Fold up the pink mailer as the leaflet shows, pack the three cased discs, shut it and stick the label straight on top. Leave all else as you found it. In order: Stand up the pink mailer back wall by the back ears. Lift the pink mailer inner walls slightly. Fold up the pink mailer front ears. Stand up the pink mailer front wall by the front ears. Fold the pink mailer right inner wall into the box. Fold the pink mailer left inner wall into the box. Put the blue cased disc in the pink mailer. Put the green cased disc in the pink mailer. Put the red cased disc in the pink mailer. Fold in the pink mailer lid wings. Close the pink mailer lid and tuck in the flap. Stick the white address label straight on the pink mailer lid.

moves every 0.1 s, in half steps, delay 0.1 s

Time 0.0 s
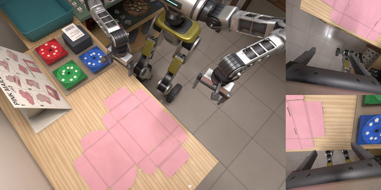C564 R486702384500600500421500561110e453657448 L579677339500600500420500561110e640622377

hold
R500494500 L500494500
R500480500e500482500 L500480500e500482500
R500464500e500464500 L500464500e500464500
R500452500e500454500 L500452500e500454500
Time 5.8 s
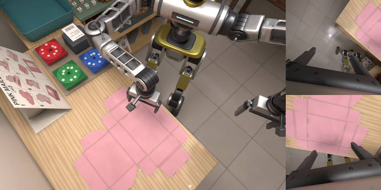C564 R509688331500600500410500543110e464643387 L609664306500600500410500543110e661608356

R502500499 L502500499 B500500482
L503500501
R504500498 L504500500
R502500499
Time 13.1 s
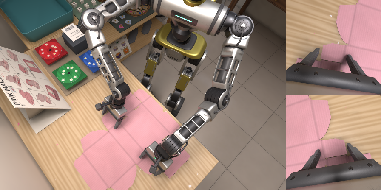C564 R474727325474592472434504575077e459639394 L520726273469592476434497575078e590678335

R506516495 L496518506
R507514492 L495518507
R507514492502500499500 L495518507504500498500
R507512492506500504500
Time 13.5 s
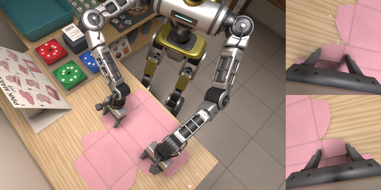C564 R474727325473592473434503575077e459639393 L520726273469592476434497575078e590678335

R507508492513500509497
R509504491521500516500
R509500491527500522496
R510500488529500526500
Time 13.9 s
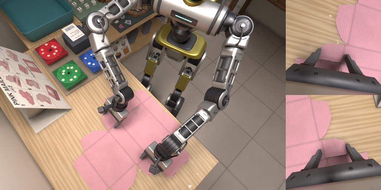C564 R474725324462592486434485574076e466639388 L520726273469592476434497575078e590678335

R512500488529500526500
R511500486529500523500
R513502485528500524500
R513502482528498524493e583552470
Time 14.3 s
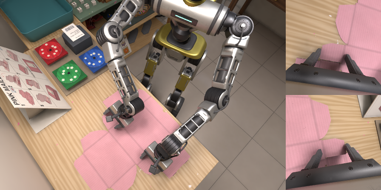C564 R475722323445583505440456567075e481643379 L520726273469592476433497575078e590678335

R513504482525498523500e581564480
R513512487515498513500
R511516490502498499500
R506522495486498485500
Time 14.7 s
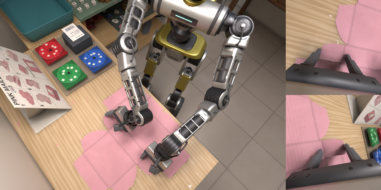C564 R476720323436575515446442561071e492651377 L520726273469592476433497574078e590678335

R503526496474498475507
R500528500467498469500
R500528500467498469507
R503524501474500475500 L493514508497500495500
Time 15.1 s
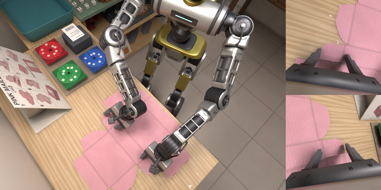C564 R475722324449586500438463570078e474645383 L520726273469592476433497574078e590678335

R504522498480500478506 L493512508489500487496
R504520498484498481500 L493506508481500480500
R504522498485498483500 L492504511477500476500
R504518498486498485500 L490504512476500474500
